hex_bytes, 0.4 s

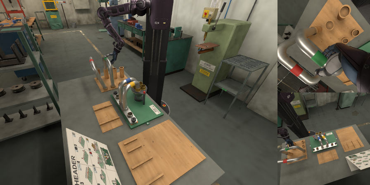R -292 485 1152, -85 26 -45, 20 96 18, 52, tips 13 8 104, 18 74 106, 3 71 106, -10 72 103, -23 74 92. Base. Camera 741, 0 60 80, 100 -1 0

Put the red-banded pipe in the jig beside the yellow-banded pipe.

8047FE7308008008005108008138048017D88028008008007FF7F17F5800800800800800800
